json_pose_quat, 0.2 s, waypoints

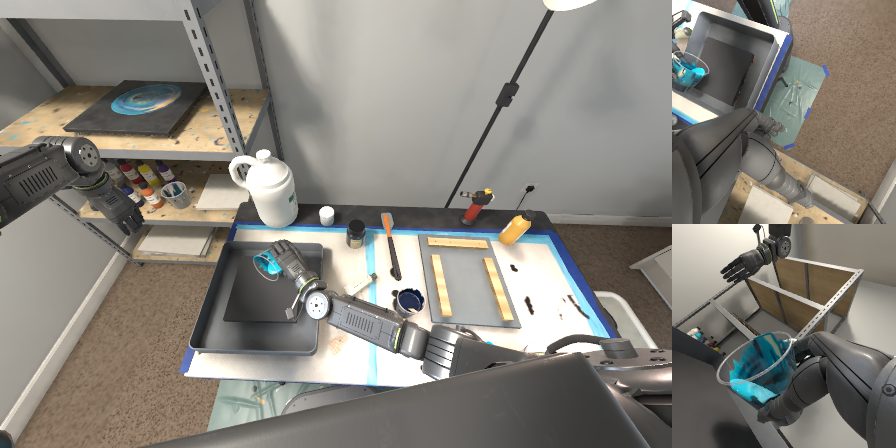R 505 86 125, 72 35 -60, 49 34 80, 65, tips 12 -3 105, 18 78 106, 3 72 106, -11 72 103, -23 73 92. L 606 472 262, 37 58 -73, 46 57 68, 81, tips 12 10 103, 18 -86 105, 3 -90 106, -10 -90 102, -24 -86 87. Base. Head -10 53. Camera 121 -7 754, 60 -11 -79, -18 -98 0
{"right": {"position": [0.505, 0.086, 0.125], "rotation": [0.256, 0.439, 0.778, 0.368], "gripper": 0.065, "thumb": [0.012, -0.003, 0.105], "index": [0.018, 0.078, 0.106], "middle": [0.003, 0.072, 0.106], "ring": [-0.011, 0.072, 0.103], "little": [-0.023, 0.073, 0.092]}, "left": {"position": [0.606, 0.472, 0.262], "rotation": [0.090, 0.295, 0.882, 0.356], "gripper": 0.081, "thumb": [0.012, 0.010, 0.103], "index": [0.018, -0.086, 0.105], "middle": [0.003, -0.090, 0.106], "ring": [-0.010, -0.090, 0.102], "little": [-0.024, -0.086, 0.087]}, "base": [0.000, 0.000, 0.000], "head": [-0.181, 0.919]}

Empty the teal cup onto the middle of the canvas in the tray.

{"right": {"position": [0.495, 0.098, 0.133], "rotation": [0.385, 0.345, 0.786, 0.340], "gripper": 0.051, "thumb": [0.012, 0.003, 0.106], "middle": [0.004, 0.066, 0.106], "little": [-0.023, 0.074, 0.092]}, "left": {"position": [0.606, 0.471, 0.262], "thumb": [0.012, 0.010, 0.104], "index": [0.018, -0.089, 0.104], "little": [-0.024, -0.088, 0.086]}}
